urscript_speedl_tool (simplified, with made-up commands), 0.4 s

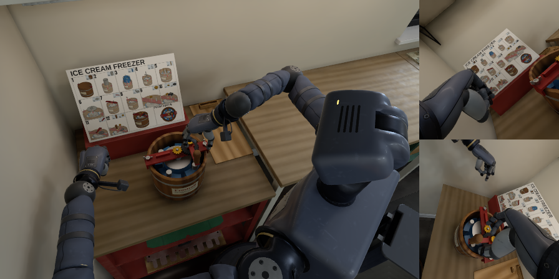R 6 725 554, -1 100 0, -99 -1 16, 47, tips 15 12 126, 22 84 127, 5 62 117, -10 40 66, -21 39 60. L -294 768 507, -4 87 49, 9 50 -86, 0, tips 21 -44 80, 18 -48 124, 6 -44 74, -10 -40 67, -22 -39 60. Base. Camera 1063, 5 78 62, 100 -6 0

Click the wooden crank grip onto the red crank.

right: speedl(in_tool([0.000, 0.000, 0.000, 0.00, 0.00, 0.00]), a=5)
right: rq_move(66)
right: set_thumb([0.000, -0.031, -0.006])
right: set_index([-0.009, 0.027, -0.007])
right: set_middle([0.001, -0.018, -0.062])
right: set_ring([0.000, 0.000, 0.000])
right: set_little([0.000, 0.000, 0.000])
left: speedl(in_tool([0.000, 0.000, 0.000, 0.00, 0.00, 0.00]), a=5)
left: rq_move(255)
left: set_thumb([0.000, 0.000, 0.000])
left: set_index([0.000, 0.000, 0.000])
left: set_middle([0.000, 0.000, 0.000])
left: set_ring([0.000, 0.000, 0.000])
left: set_little([0.000, 0.000, 0.000])
set_base([0.000, 0.000, 0.000])
